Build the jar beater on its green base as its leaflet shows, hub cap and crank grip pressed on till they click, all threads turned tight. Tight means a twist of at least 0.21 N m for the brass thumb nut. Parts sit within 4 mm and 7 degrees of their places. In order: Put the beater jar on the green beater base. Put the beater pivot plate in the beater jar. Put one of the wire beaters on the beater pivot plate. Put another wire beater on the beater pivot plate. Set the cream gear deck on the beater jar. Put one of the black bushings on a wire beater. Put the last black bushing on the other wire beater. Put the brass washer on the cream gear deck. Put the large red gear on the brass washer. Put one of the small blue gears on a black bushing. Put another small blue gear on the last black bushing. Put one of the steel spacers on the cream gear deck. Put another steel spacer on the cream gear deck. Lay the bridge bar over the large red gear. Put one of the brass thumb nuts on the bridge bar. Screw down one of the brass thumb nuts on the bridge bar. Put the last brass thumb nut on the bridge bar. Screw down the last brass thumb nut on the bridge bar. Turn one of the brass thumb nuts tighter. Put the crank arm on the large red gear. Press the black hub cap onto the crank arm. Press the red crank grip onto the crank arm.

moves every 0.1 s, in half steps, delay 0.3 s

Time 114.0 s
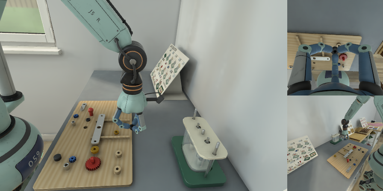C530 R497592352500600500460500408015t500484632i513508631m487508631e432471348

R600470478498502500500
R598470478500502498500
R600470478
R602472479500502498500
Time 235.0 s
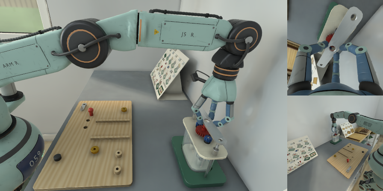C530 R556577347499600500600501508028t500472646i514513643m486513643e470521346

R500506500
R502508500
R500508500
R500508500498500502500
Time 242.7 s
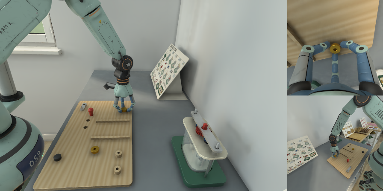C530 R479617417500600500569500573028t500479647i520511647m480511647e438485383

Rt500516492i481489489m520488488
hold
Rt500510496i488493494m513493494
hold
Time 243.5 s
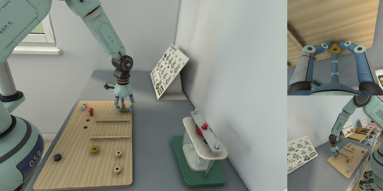C530 R479617417500600500569500573024t500481646i517510646m482510646e438485383

R555448435500456500500t500511495i488492494m514493493
R565454427500452500500t500512494i486491492m516491492
R566460423498452500500t500514493i484490491m518490490
R566462423498452500500t500515493i483490490m519490490
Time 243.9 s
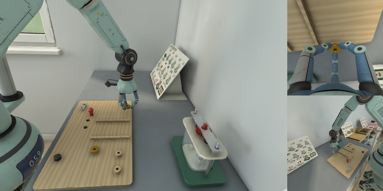C530 R486607409500600500552500585024t500481646i517510646m482510646e437481377

R568462421498450500500t500514493
R568464419498450500500
R568466419498452500500
R568464421498452498500
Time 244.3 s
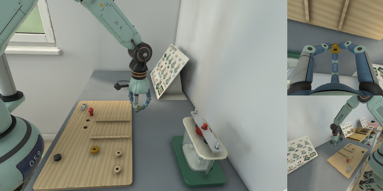C530 R500598392499600501518500598024t500481646i517510645m482510646e439478367

R568464423498452498500
R568464421498450500500
R568466421498450500500
R568466421500452498500
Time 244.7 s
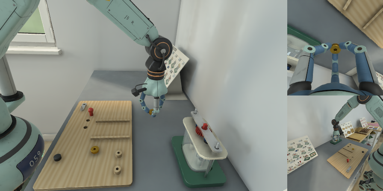C530 R517589372500600500476500597023t500481646i517510645m482510646e444481357

R566466423500452500500
R568464421498452500500
R568466421498452498500
R568466421498450498500
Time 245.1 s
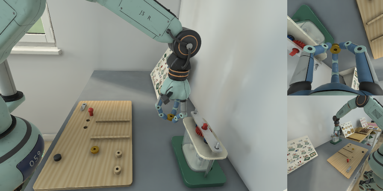C530 R530582357499600501446499584023t500481646i517510645m482510646e449485351

R565468425498452500500
R560474432500458500500
R554482441500464498500
R539496455498472498500
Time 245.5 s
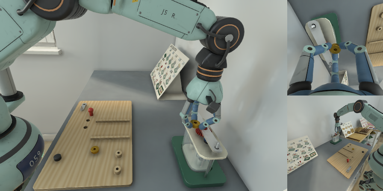C530 R545575339499600500419499558023t500481646i517510645m482510646e458495343

R524512470498482498500
R513516486500490498500
hold
R502500500
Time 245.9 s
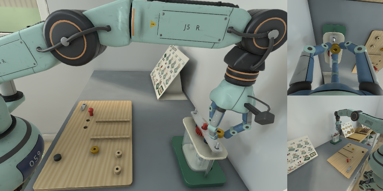C530 R555572327500600500407500536023t500481646i517510645m482510646e468515336

hold
hold
hold
hold
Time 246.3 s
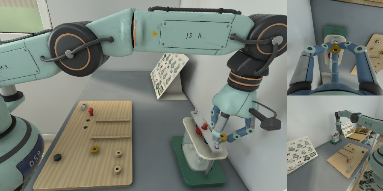C530 R556573326500600500406500534023t500481646i517510645m482510646e470520335

hold
R500504500498500500500
R500506500
R500506502
R502508500
R502508500
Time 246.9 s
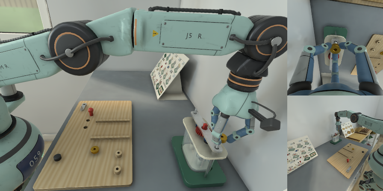C530 R556574326500600500406501534023t500481646i517510645m482510646e469520335

R500508500
R500506500
R500506500500500502500
R500508500
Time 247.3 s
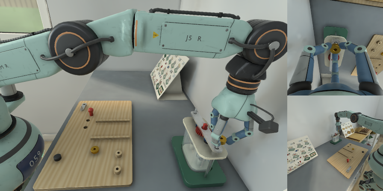C530 R556576326501600499406501534023t500481646i517510645m482510646e469520336

R500512502
R500508502
R500508502
R500508500
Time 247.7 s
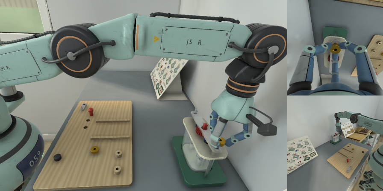C530 R556578326500600499406500534023t500481646i517510645m482510646e470521336

R500508500
R500508500
R500506502
hold
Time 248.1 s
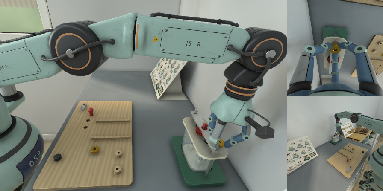C530 R556580327500600499406500534023t500481646i517510645m482510646e470520336

hold
R500504500500510500500
R500502500500550500500
R500502502500590500500i483490491m517489490
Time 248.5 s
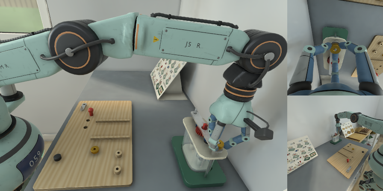C530 R556580327500600499406500534023t500481646i518510645m483510646e469520336

R502502502500608498500
R500502502502610498500
R500502500502610500500
R502502500500608500500
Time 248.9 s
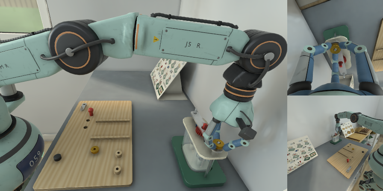C530 R556580327500600499439501579023t500481646i518509645m483510645e469519336

R502502502500608500500
R500500502502608498500i481491490
R502502500502610498500
R502502500500608500500
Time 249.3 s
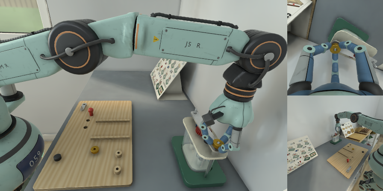C530 R556580327500600499506501600024t500480646i518509645m483510645e469519336

R502500502500608500500
R502502502500608498500
R502502500502608498500
R502502500502608500500
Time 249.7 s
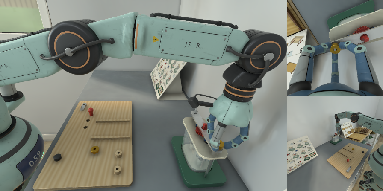C530 R556581327500600499578501562023t500480646i518509645m483509645e469520336

R502502500500608500500
R502502500500608498500
R502502500500610498500
R502502500500608500500
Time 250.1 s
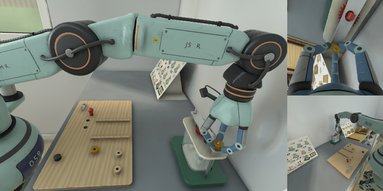C530 R556581327499600499599501485023t500480646i517509645m482509645e469520336

R502502500502608500500
R502502500502608498500
R500502500500608498500i484490491m518489490
R500502500500608500500
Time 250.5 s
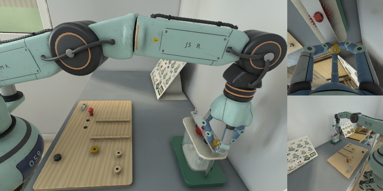C530 R556581327499600499556500417023t500480646i517509645m482509645e470520336

R502502500500610500500
R502502500500608500500
R502502500500608498500
R502502500500608498500
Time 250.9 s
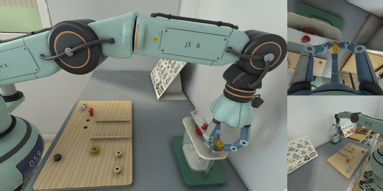C530 R556581327500600500476500403023t500480646i517509645m482509645e469519336

R502502502500610500500
R502502502500596500500
R502502500500558500500
R500502500500520500500
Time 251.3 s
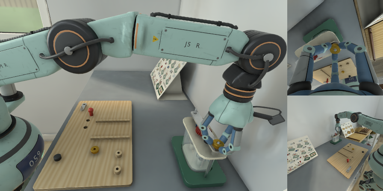C530 R556581327500600499412500452023t500481646i517509645m482509645e469519336

hold
hold
Rt500510496i487493494m512492494
Rt500503499i496498499m504498499
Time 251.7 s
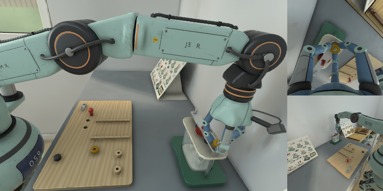C530 R556581327500600499401500486023t500481646i518509645m482510645e469520336

Rt500499500i501501500m499501500
Rt500497500i503502500m497502500
Rt500496500i503502500m497502500
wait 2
Rt500498500i502501500m498501500
R500500500500490500500t500498500i502501500
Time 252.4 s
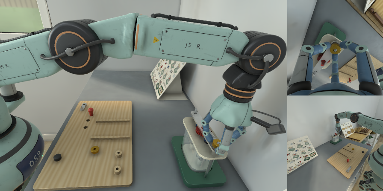C530 R556581327500600499401499486031t500477646i521511646m480512646e469520336

R500500500500450500500i502502501m498501501
R500500500500410500500
R500500500500394500500
R500500500500392500500t500499500
R500500500500392500500
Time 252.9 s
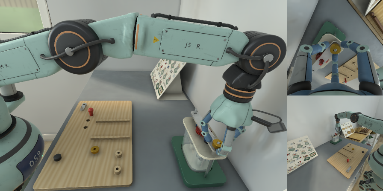C530 R556581327500600499405500470036t500474646i523512646m478513646e469519336

R500500500498392502500
R500500500498392502500
R500500500500392500500
R500500500500390500500
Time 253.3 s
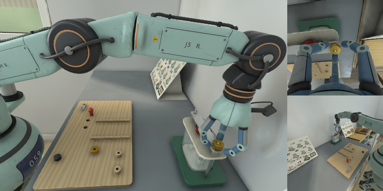C530 R556581327500600500457500410038t500473646i524514647m477513647e469519336

R500500500500392500500
R500500500500392502500
R500500500500392502500
R500500500500392500500
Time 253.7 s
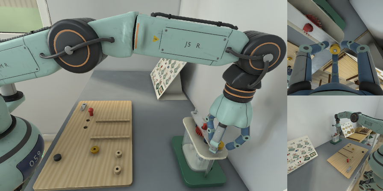C530 R556581327500600499538499407038t500473646i524514647m477513647e469519336

R500500500500392500500
R500500500498390500500
R500502500498392500500
R500500500500392502500
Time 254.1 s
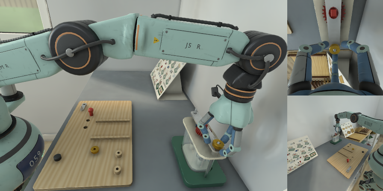C530 R556581327500600500593500464038t500473646i524514647m477513647e469519336

R500500500500392502500
R500500500498392500500
R498500500498392500500
R500500500500392500500
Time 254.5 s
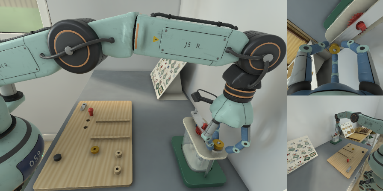C530 R556581327500600500584500554038t500473646i523514647m477513647e470520336

R500500500500392502500
R500500500498392502500
R500500500498392500500
R500500500500392500500
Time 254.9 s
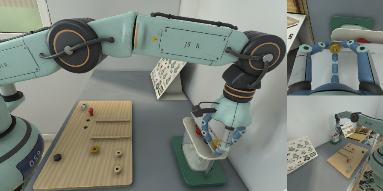C530 R556581327500600500526500596038t500473646i523514647m477513647e469519336

R500500500500392500500
R500500500500392500500
R500498500500402500500
R500500500498442500500
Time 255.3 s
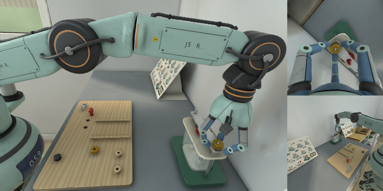C530 R556581327500600499447500585038t500473646i523514647m477513647e469519336

R500500500498482500500
hold
Rt500506501i493496500m507496500
Rt500511501i490494500m510495500
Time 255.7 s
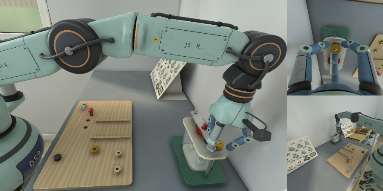C530 R556581327500600499406500534038t500473646i524514647m477513647e469519336

Rt500509500i493496499m505498499
Rt500504498i493496497m507496497
Rt500508494i486492492m513492492
Rt500510494i485491491m515491491
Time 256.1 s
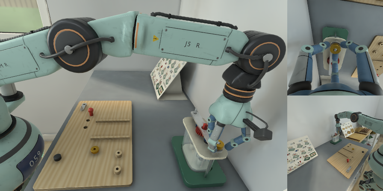C530 R556581327500600499406500533028t500478647i519511647m481511647e469519336

R502500500500510500500m514492492
R502498500502550500500t500509496m514493493
R502498500502590500500t500510496i484492492m514492493
R500498500500606498500t500511495i482491491m516490492
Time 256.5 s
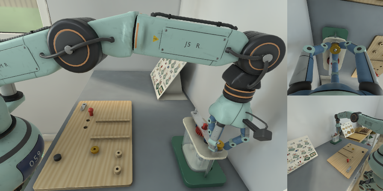C530 R556581327500600499406500534024t500480646i518510646m483510646e469519336

R500498500500610498500t500513494i480490489m517489490
R500498500500610500500i479490488m518488489
R500498500500610500500
R500498500500608500500
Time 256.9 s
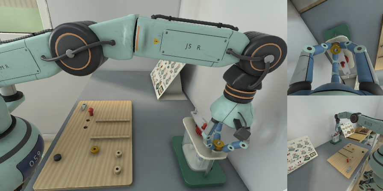C530 R556581327500600500438500579024t500480646i518510646m484510646e469519336

R500498500502606498500
R500498500500608498500
R500498500500608500500
R500498502502608500500
